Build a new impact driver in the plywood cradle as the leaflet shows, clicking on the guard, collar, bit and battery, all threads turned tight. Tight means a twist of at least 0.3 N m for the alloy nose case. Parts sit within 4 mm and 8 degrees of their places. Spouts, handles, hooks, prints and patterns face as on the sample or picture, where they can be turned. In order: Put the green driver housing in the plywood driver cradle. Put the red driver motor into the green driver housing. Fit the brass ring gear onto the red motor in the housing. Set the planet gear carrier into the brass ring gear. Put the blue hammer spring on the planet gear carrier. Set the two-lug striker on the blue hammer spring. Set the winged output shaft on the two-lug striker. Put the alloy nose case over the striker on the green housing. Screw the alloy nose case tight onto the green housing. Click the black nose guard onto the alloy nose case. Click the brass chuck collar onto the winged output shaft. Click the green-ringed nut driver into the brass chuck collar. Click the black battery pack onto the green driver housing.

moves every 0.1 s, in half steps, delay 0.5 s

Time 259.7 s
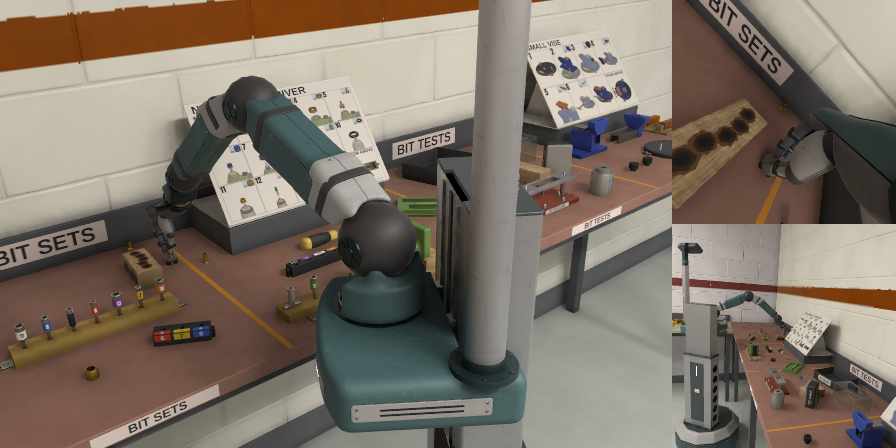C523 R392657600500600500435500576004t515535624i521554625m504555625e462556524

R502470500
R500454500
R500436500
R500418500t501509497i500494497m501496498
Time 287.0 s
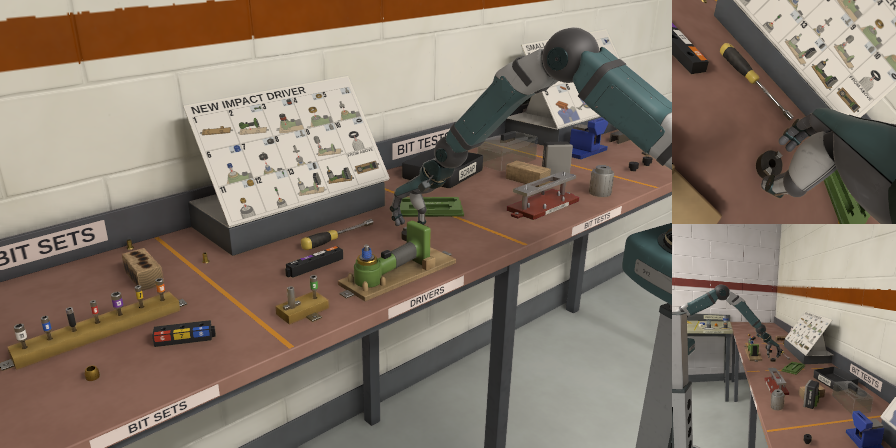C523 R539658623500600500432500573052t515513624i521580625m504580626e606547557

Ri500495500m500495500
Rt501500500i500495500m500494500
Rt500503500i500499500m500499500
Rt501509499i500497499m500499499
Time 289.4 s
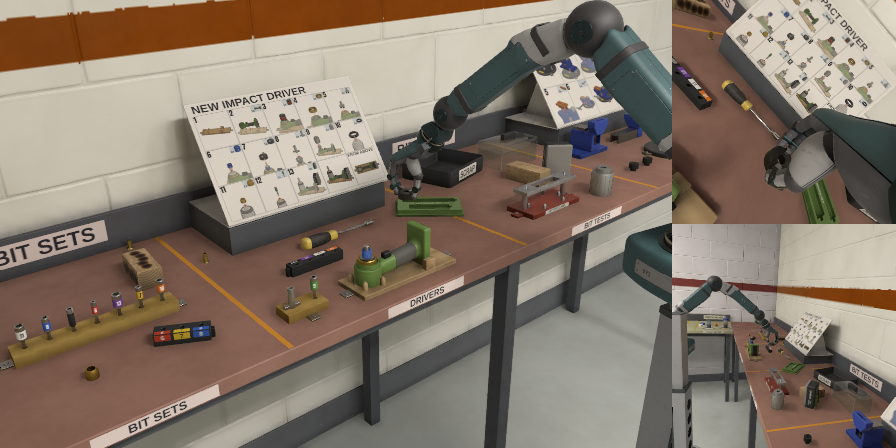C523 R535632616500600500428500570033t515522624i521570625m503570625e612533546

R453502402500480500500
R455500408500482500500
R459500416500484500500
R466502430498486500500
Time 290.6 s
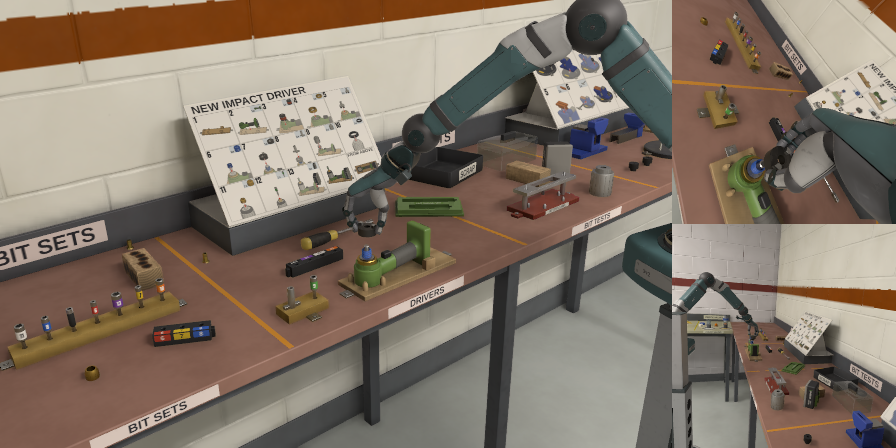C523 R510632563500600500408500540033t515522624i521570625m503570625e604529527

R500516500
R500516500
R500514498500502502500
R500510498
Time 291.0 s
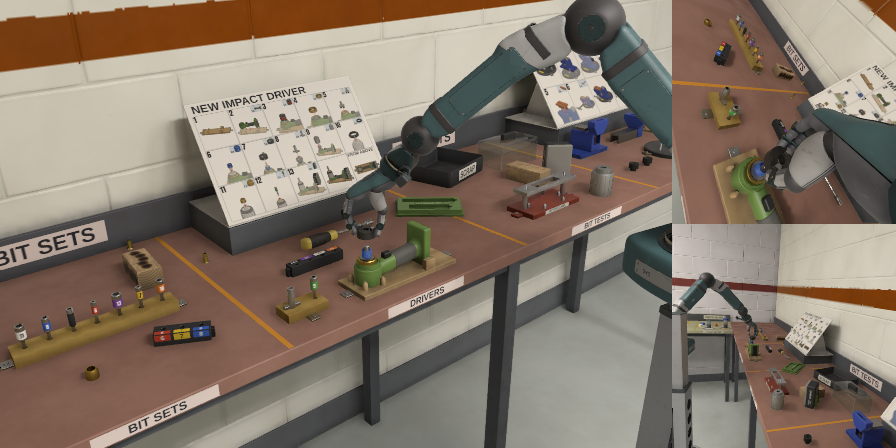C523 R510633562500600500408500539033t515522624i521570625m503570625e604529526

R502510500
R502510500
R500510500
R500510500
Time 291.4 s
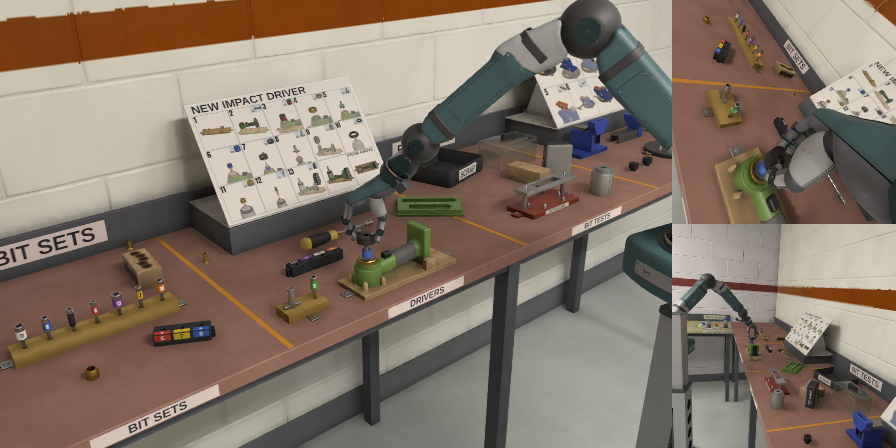C523 R509637562499600499408500540033t515522624i521570625m503570625e603531527

R500508500
R500506500
hold
hold
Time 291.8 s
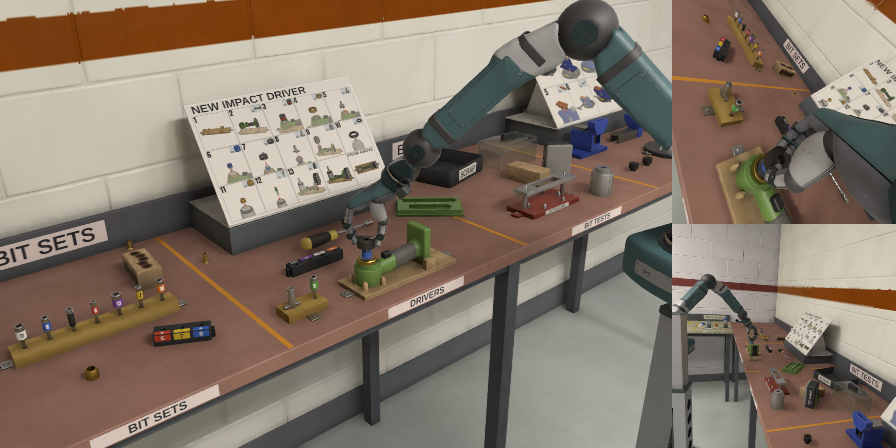C523 R510639562498600499409499541033t515522624i521570625m503570625e602531527

R500500502494508502500t499513497i500492498m501496499
R500500502488516505500t499511498i500493499
R502500502486522507500
R502500504483526511500t501510498i500494499
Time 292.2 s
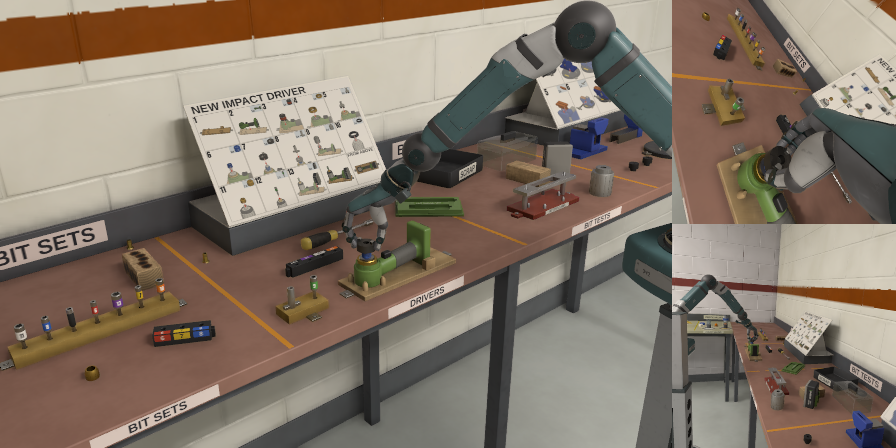C523 R509641562498600499409499541033t515522624i521570625m503570625e601532528

R502500504483528513500m500496500
R504502504483528513500t501509499m500497500
R502502502487522511500
R502502500490516509500i499495499
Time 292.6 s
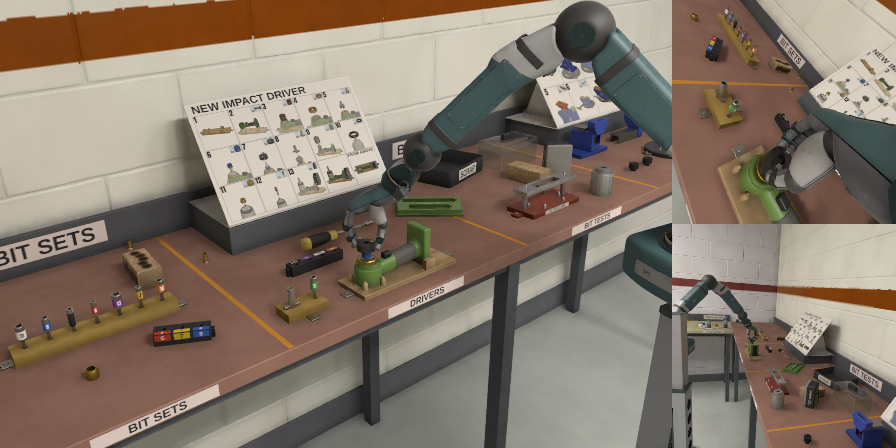C523 R509641562496600494412499548033t514522624i521570625m504570625e601532528

R502502500494508504500
R500502500
Rt502509498
hold
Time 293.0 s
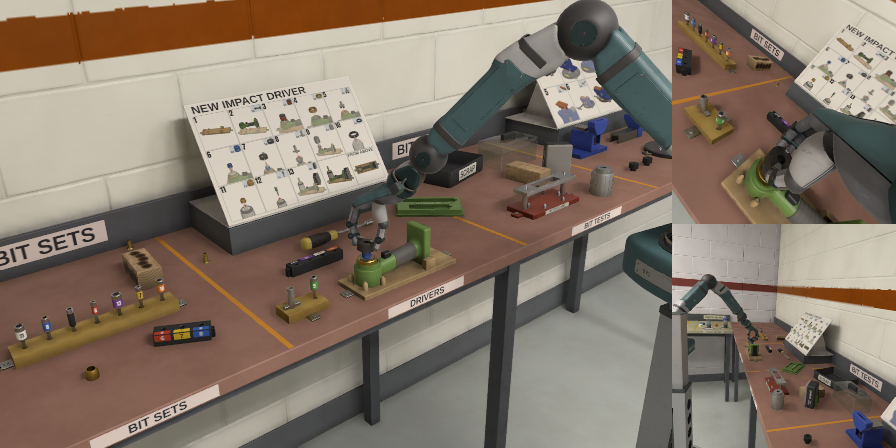C523 R510640563484597483424499565034t514522624i521570625m504570626e602532528

Rt501507499i500496499m500498499
Rt500502500i500499500m500499500
Rt499499500i500501500m500501500
Rt499497500i500503500m500503500
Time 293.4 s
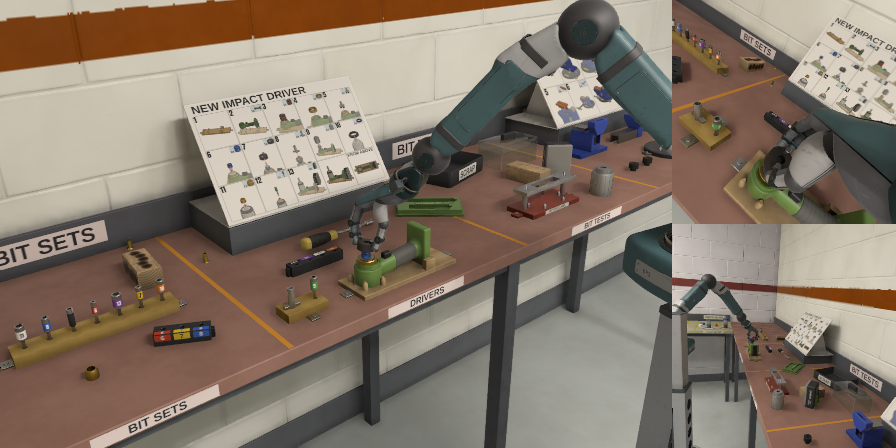C523 R510640563481596481428499569034t514522624i521571625m504570626e602531528

R500502500t500495500i500505500m500506500
Rt500494500i500506500m500508500
Rt501497500m500505500
hold
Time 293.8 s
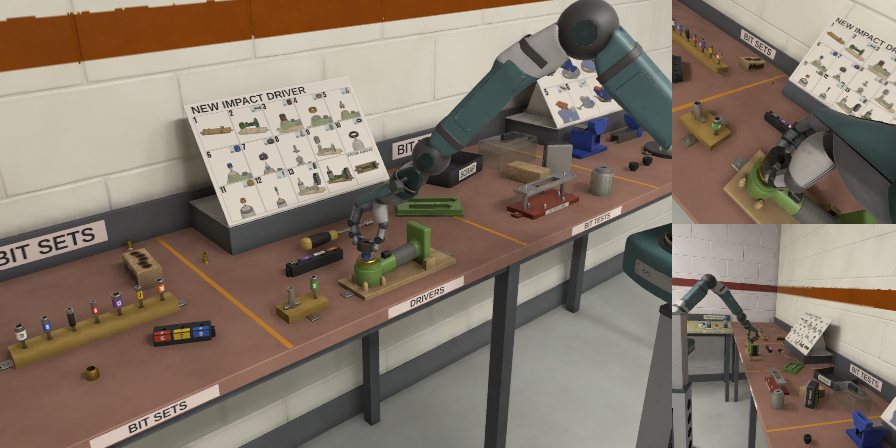C523 R510640563481596481428499569035t515521624i521571626m504571625e602531528

R500498500
R500490500
R500480500t500506500i500494500m500494500
R496468496500498500500i500489500m500489500
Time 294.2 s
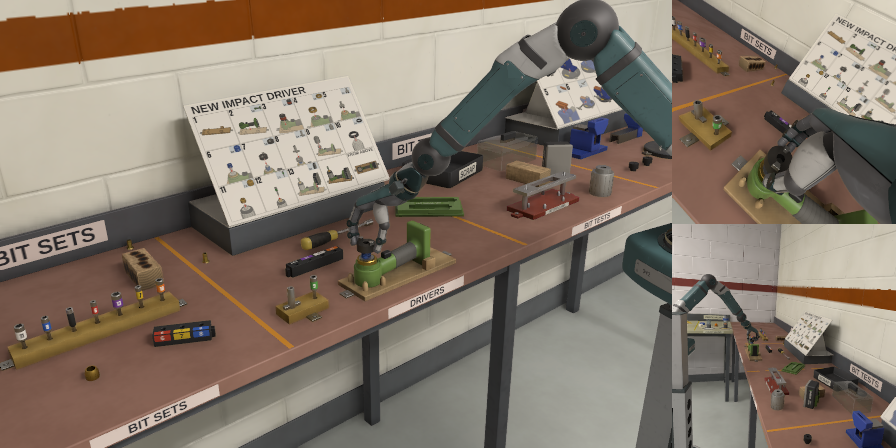C523 R510641562481596481428499569047t514516624i521577626m504578626e602532529

R490456493502496500500t500506500i500495500m500495500
R475454483504490498500t500505500i500495500m500494500
R460462472506482496500t500504500
R446480463510478493500t500504500
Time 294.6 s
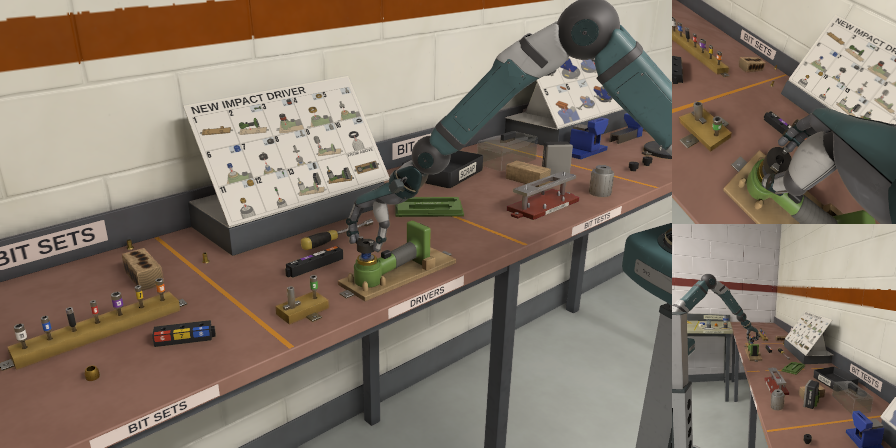C523 R510639563481596481428499569048t515515624i521578626m504578625e602531528

R440496457510474493500t500503499i500497499m500498499
R435504453510474493500t500502500i500499500m501500500
R435504453510474493500
R437504453512474495500m500501500
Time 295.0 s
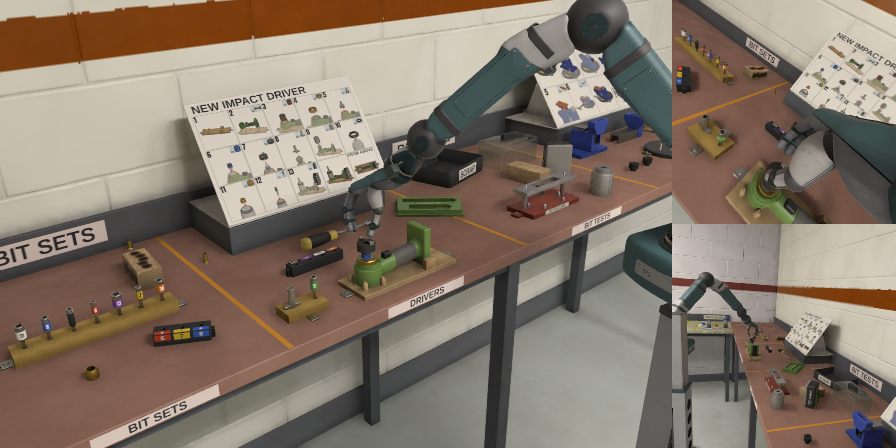C523 R506630560483597482424499565032t515523624i521570626m504569626e605529526

R437504453512474495500
R437504453510474495500
R438506455510476495500
R444518457510478497500
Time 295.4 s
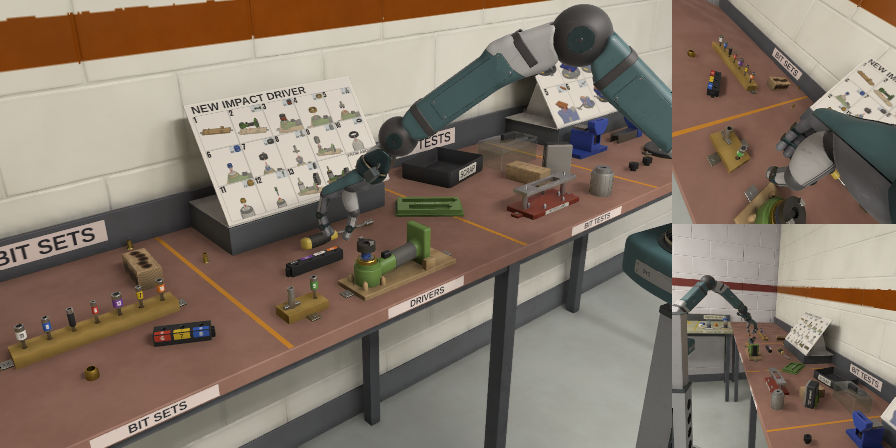C523 R493629551492599487413499549026t515526624i521567625m504567625e598533524

R452530463508480498500
R467538476506488500500
R481542485502494500500
R494534492
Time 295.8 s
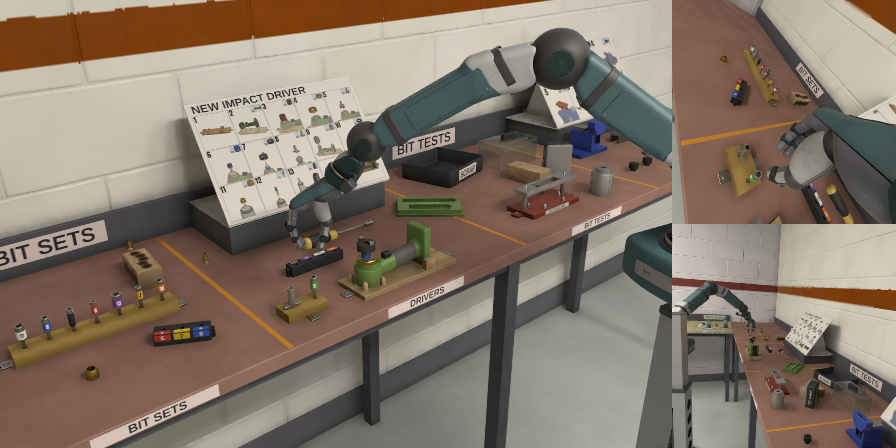C523 R481630543497600493406499533026t515526624i521567626m504568625e589542521

R498524498
R500512500500500502500
hold
hold
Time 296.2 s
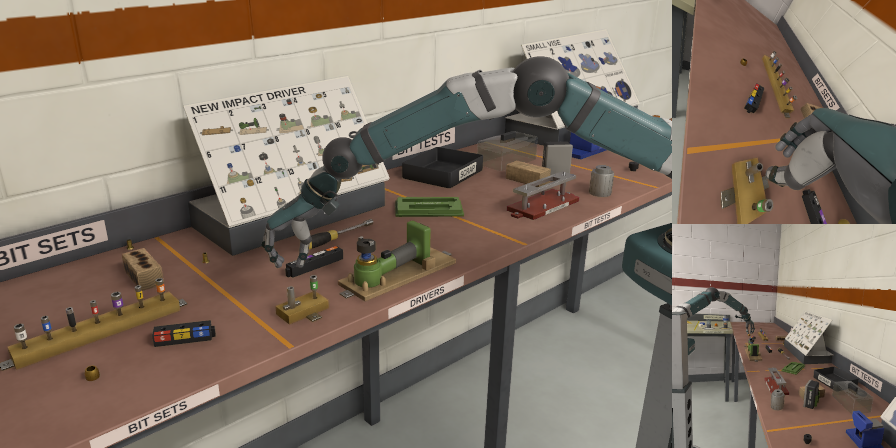C523 R471637535500600499402500519026t515526624i521567626m504568625e581552519

R500508500
R500520500
R500530500
R502536500
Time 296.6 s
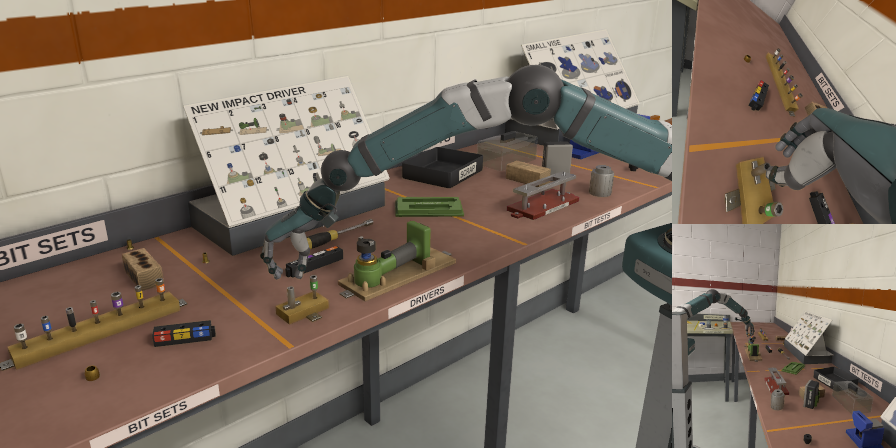C523 R470642535500600500402500518026t515526624i521567626m504568625e579556519

R502534500
R500526500t500505500i500494500m500495500
R500520500
R500512500t500505500i500494500
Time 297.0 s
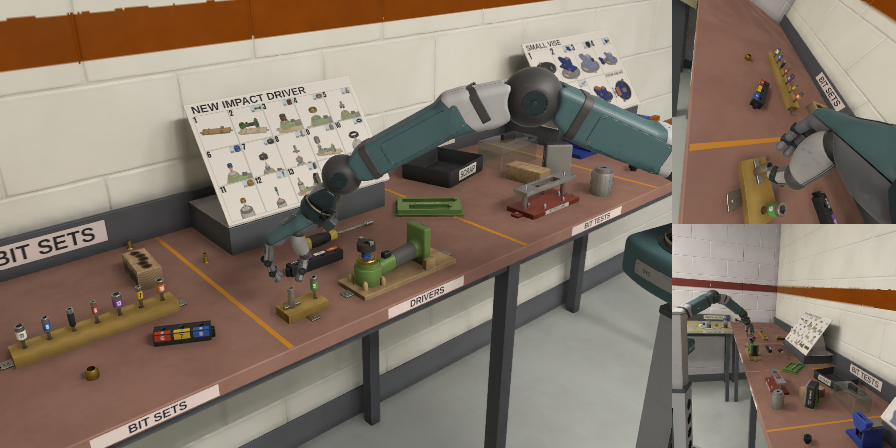C523 R470645535500600500402500518026t515526624i521567626m504568625e579556519

Rt500505500i500494500m500495500
Rt500505500i500494500m500495500
Rt500505500i500493500m500495500
R500500500t500505500i500493500m500495500
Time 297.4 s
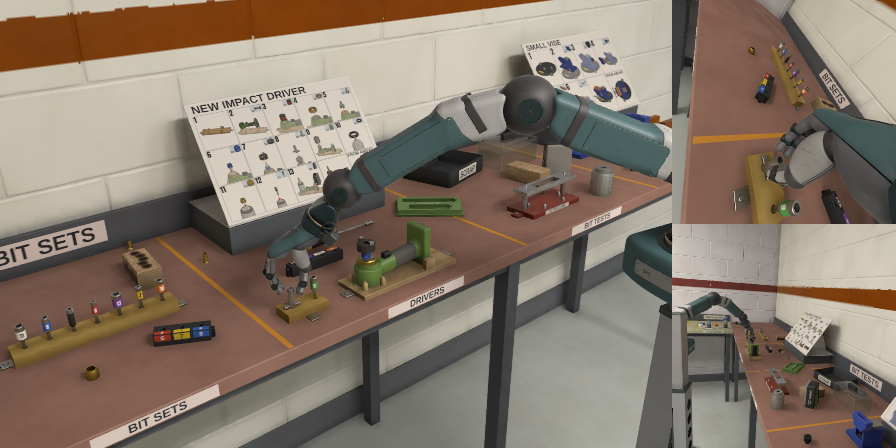C523 R470651534500600500402500518022t515528625i521564626m504565625e577560519

Rt500500499i500498499m500495500
Rt500505498i500496498m500499499
Rt501510496i500494497m500499498
Rt501516495i499492497m500498498
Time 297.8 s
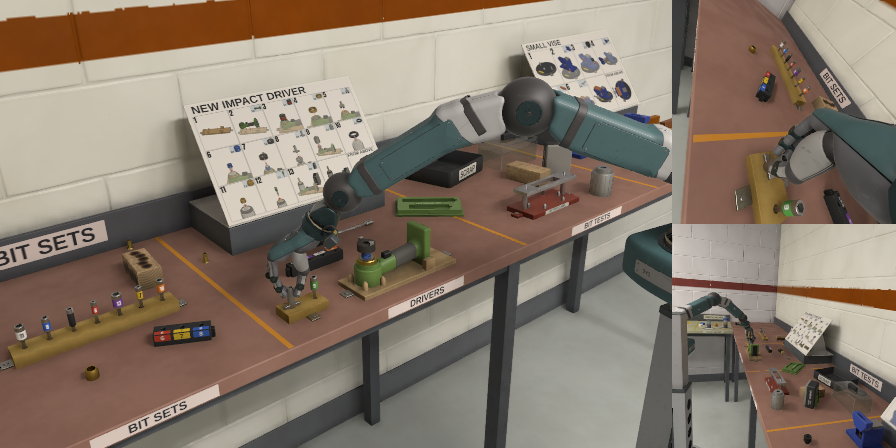C523 R470652534500600500402500518009t515534625i521557626m504559625e577561519

Rt501514496m500496498
R500496500t501512497m501495498
R500492500
R500486500t500510496i500493497
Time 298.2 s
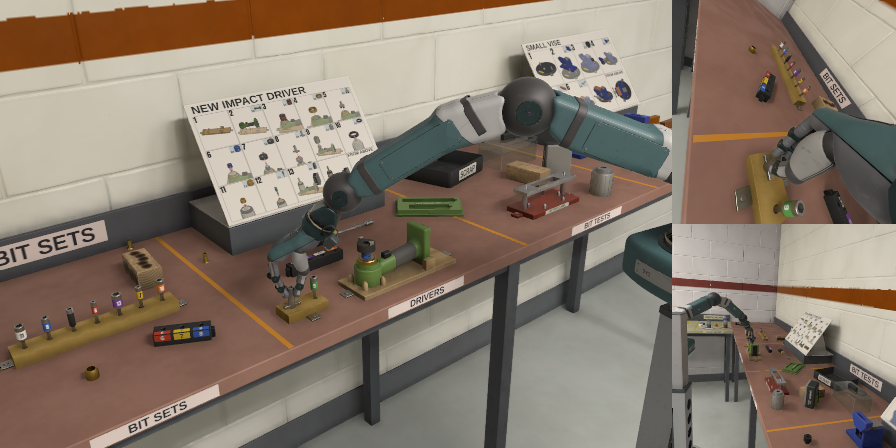C523 R470652534500600500402500518006t515534624i521554626m504557625e577560519

R500478500t500511496m500494497
R500462500
R502446502
R510428505
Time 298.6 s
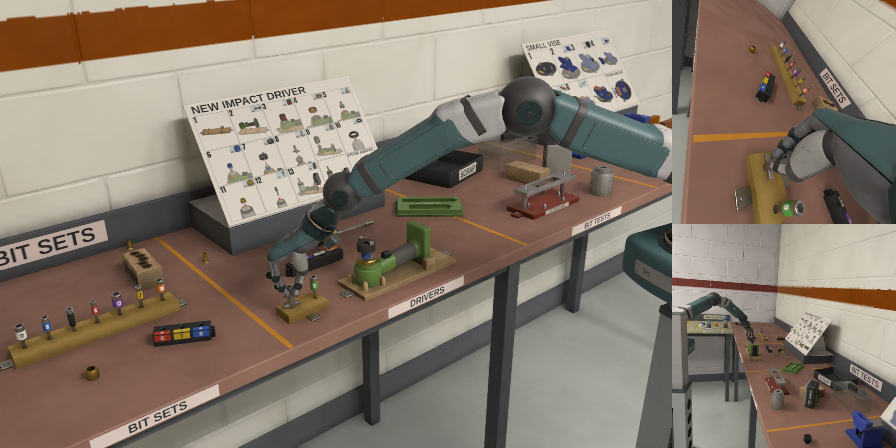C523 R470652534500600500402500518003t516538624i521553625m504559625e577560519

R521418513500502500500
R540420530500506500500
R562430543500508498500
R577446552500510498500
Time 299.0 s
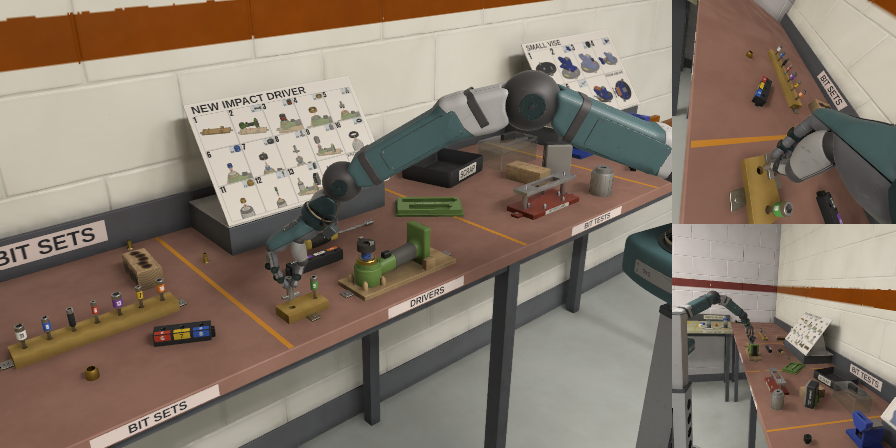C523 R470646535500600500402500518002t516538624i522552625m504558625e578558519

R583462558500512500500
R585470562500514500500
R585472562500514498500
R581478558500514498500
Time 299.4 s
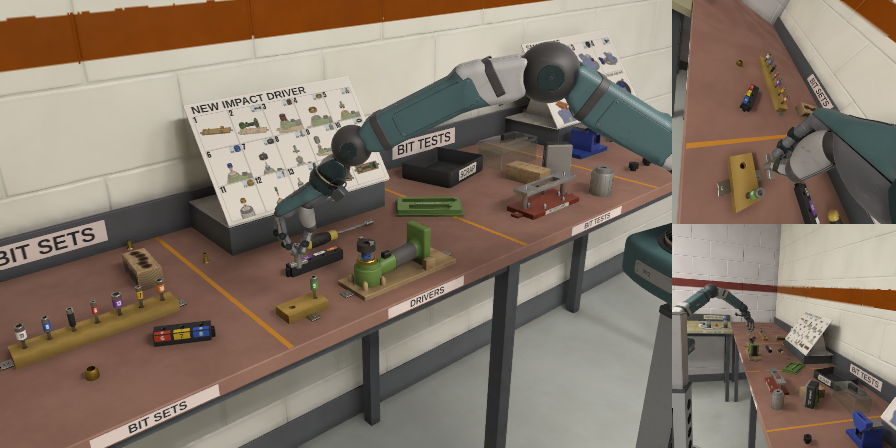C523 R477629539499600500402500521002t516538624i522551625m504558625e585547519

R573490552500512498500
R552512541500510498500i499495498
R531530526500506498500
R515530513
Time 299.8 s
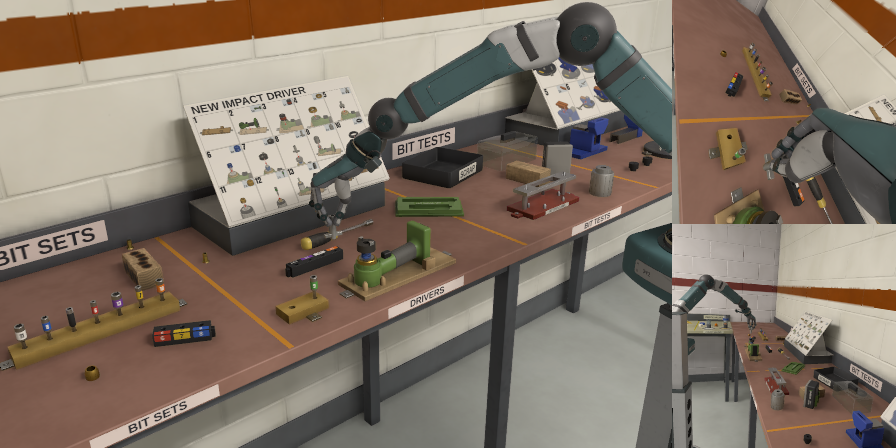C523 R495620551499600500405499531002t516538624i522551625m504558625e599532522

R506522506
R502510502
hold
hold
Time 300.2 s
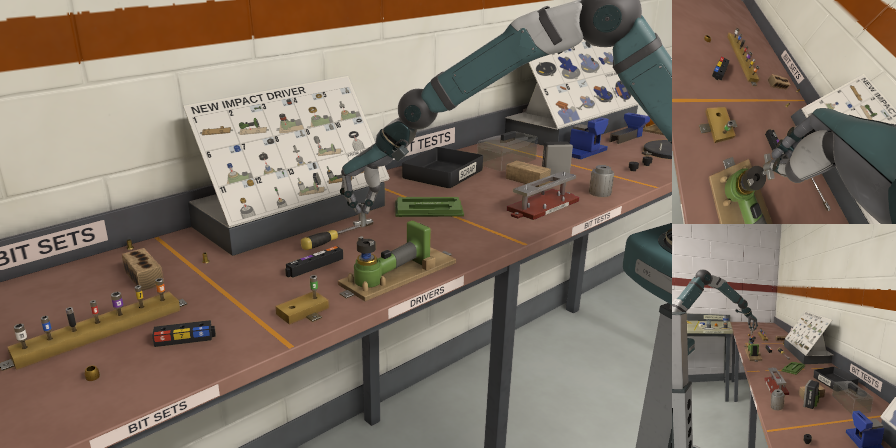C523 R508620561500600500408500538002t516538624i521552625m504558625e608526524

R500502500
R500504500502498500500
R500506498504494500500
R498506496504494500500
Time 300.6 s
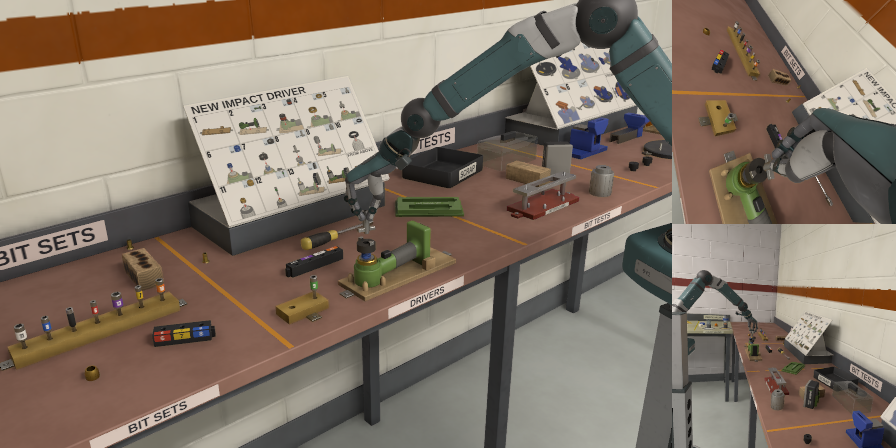C523 R510624562500600500408500539002t516538624i521552625m504558625e607526525

R498504496504494498500
R500504498504494498500
R500504498504496500500
R500504498502498500500
R500508498
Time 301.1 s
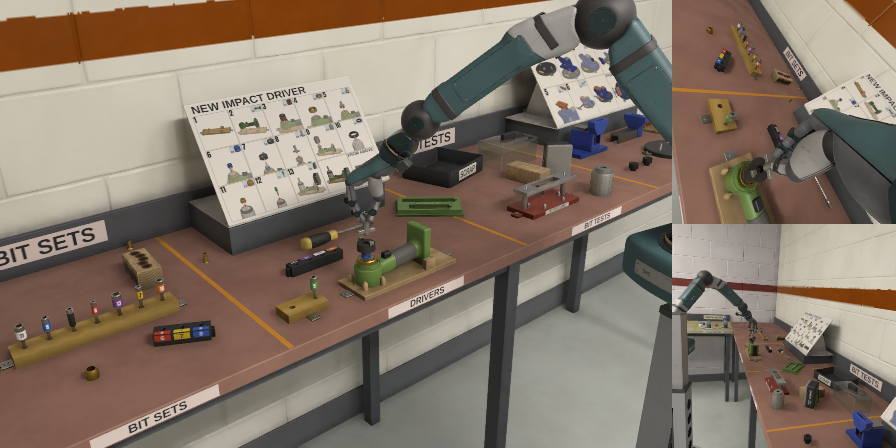C523 R510625562500600502407500536002t516538624i521552625m504558625e607527525

R500512500i499496499m501493497
R500516500
R500516500
R500512500
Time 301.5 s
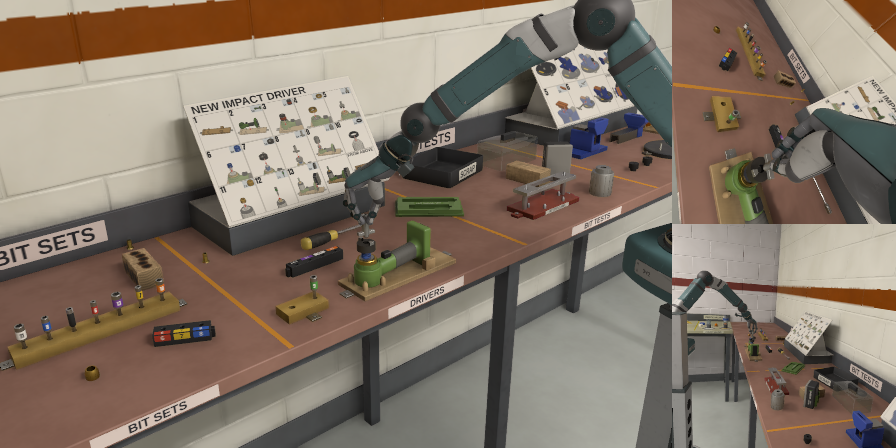C523 R509626561501600504406499533002t516538624i521552625m504558625e607527525

R500508500t499509497i500496498m500494497
Rt500510497i500495498m500493497
Rt500511496
hold
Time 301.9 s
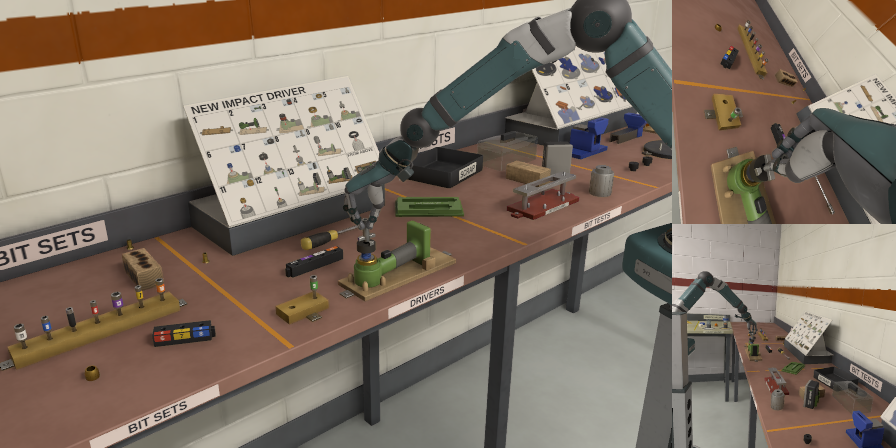C523 R509629561501600504406500533003t516538624i521552625m504558625e605528525

hold
hold
hold
hold
